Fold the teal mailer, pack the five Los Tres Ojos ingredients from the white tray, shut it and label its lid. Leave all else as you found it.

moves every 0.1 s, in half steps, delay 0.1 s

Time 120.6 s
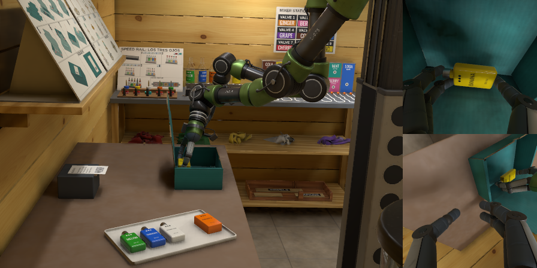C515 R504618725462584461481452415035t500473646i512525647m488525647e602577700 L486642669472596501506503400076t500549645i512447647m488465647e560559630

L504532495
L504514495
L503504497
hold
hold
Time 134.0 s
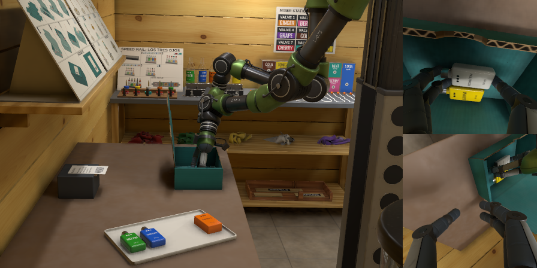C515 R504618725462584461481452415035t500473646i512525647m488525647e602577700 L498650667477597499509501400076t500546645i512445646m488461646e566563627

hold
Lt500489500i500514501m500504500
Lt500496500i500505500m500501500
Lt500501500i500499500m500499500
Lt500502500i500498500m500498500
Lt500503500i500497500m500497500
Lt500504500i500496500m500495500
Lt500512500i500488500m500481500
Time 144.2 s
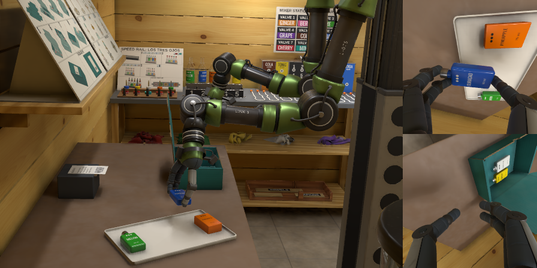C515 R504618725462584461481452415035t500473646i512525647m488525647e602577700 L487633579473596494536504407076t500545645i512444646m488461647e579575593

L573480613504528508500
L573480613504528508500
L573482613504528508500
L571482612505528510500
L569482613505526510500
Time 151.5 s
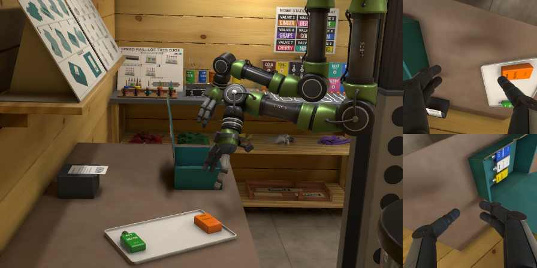C515 R504618725462584461481452415035t500473646i512525647m488525647e601577700 L509629601468595501520508402103t500561646i512441647m488441647e606577590

L487520369494462487500
L487520374493464489500
L486518382495466490500
L489514404495472492500
L492510431496478492500
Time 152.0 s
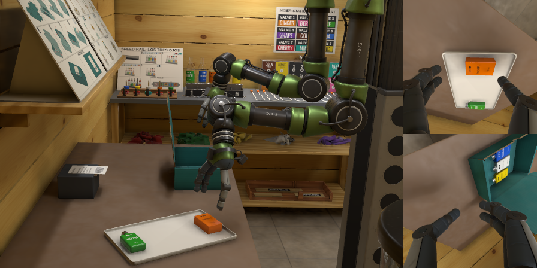C515 R504618725462584461481452415035t500473646i512525647m488525647e602577700 L506634574478597492544503410103t500561646i512441647m488441647e599577592

L496506460
hold
hold
hold
hold
hold
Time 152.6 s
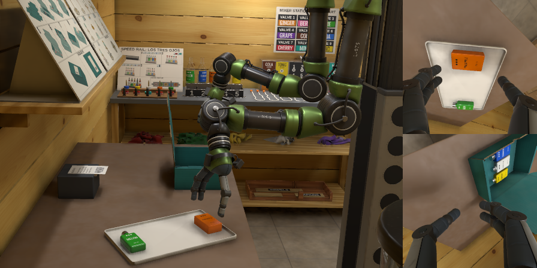C515 R504618725462584461481452415035t500473646i512525647m488525647e602577700 L506635567481598489550500414103t500561646i512441647m488441647e594577591

hold
L502498501
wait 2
L501518503t500495500i500505500m500504500
L500540506
L500562506t500499500i500501500m500501500
L500570506t500495500i500503500m500504500
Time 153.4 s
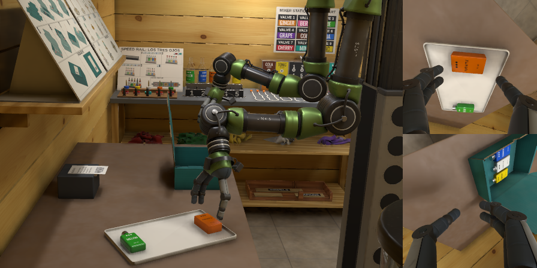C515 R504618725462584461481452415035t500473646i512525647m488525647e602577700 L505639568481598489550500414095t500557645i512445647m488444647e593577591

L502562505t500499500i500501500m500502500
L503546503t500495500i500504500m500504500
L502526501t500501500i500500499m500500499
L503512499t500501500i500499500m500499500
hold
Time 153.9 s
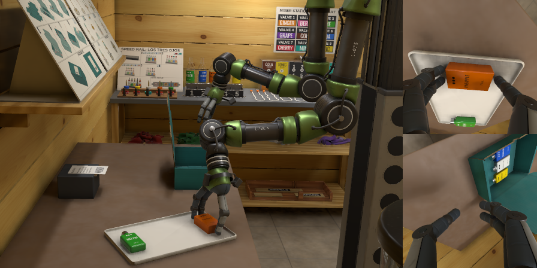C515 R504618725462584461481452415035t500473646i512525647m488525647e602577700 L505649569481598489550500414090t500554646i512447646m488447646e592577592

hold
hold
Lt500496500i500505501m500504500
Lt500495500i500506501m500505500
Lt500495500i500506500m500505500
Lt500495500m500505500
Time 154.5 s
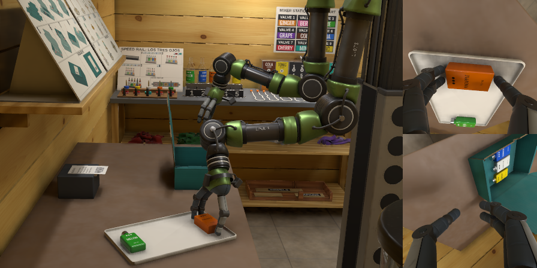C515 R504618725462584461481452415035t500473646i512525647m488525647e601577700 L505649569480598490550501413088t500552646i512447646m488448647e592577591

Lt500495500i500506500m500505500
Lt500495500i500507501m500505500
Lt500495500m500505500
Lt500495500m500505500
Lt500499500m500505500
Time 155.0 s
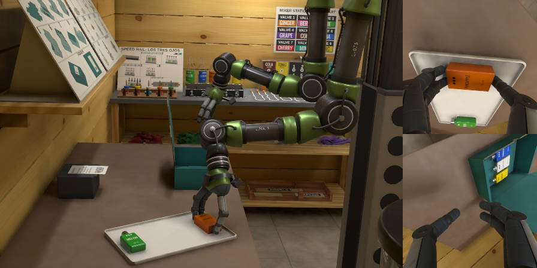C515 R504618725462584461481452415035t500473646i512525647m488525647e602577700 L505649569480598490550501414076t500545646i512448646m488455647e592577592

Lt500501500m500501500
Lm500499500
Lt500498500i500503501m500501500
Lt500492500i500507501m500506500
Lt500487499i500511501m500510500
L503502499t500486498i500514500m500512499
L503492499i500515500m500514499
L503480499t500488498m500517498
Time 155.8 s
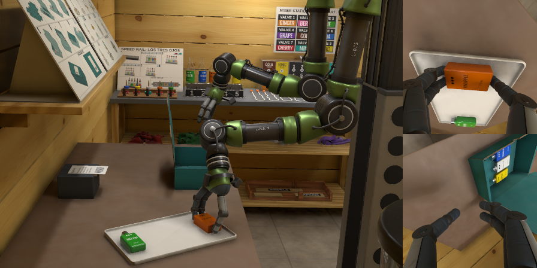C515 R504618725462584461481452415035t500473646i512525647m488525647e602577700 L505649569480598490550501414070t500541645i512453646m488454647e592577591

L500460511t500487498i500509500m500518498
L497444526m500517499
L491438552499504502500
L487440576501508503500
L481448597502516505500
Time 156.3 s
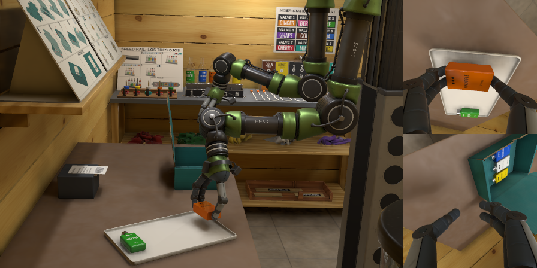C515 R504618724462584461481452414035t500473646i512525647m488525647e602577700 L504640574480597489549500413070t500542645i512455646m488455647e592577592

L478456609503526510500
L478464616504534512500
L479468618505540515500
L479468618505542515500
L480470616505544515500
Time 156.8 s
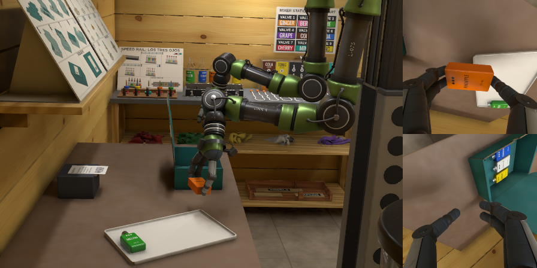C515 R504618725462584461481452415035t500473646i512525647m488525647e602577700 L499632598471596496530505405070t500542645i512455646m488455647e593577594

L480472616505542515500
L481474619506536513500
L482480622506526513500
L486488623505516510500
L490494624503508510500
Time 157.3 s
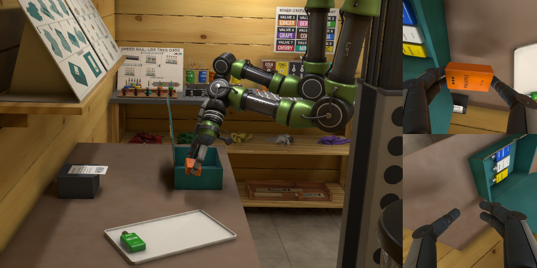C515 R504618725462584461481452415035t500473646i512525647m488525647e602577700 L494627623462592507504509400070t500542645i512455646m488455647e591577596

L491498627504502508500
L493500628504498508500
L493500628504496506500
L492502625502496505500
L490504618
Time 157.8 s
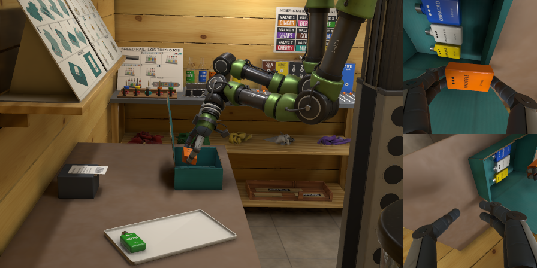C515 R504618725462584461481452415035t500473646i512525647m488525647e602577700 L491627650457590508503511401070t500542645i512455646m488455647e582574606

L486514600499498497500
L481522574497500490500
L481526544494500487500
L482522519495502485500
L490514505
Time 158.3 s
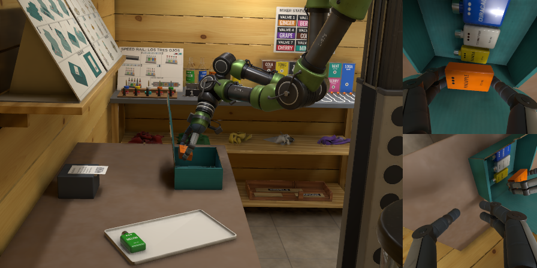C515 R504618725462584461481452415035t500473646i512525647m488525647e602577700 L487631668461592505504508400070t500542645i512455646m488455647e571567621

hold
hold
hold
hold
hold
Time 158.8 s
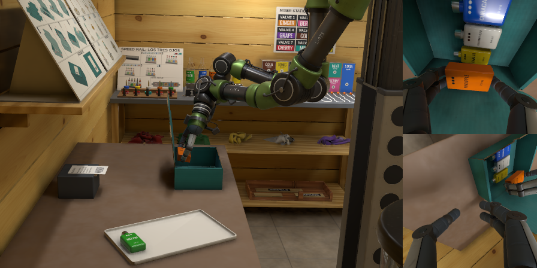C515 R504618725462584461481452415035t500473646i512525647m488525647e602577700 L486632668464593505504507400070t500542645i512455646m488455647e567565624

hold
hold
L503498497
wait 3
L503512499498500493500
L503526499495502485500
L500546500491502479500
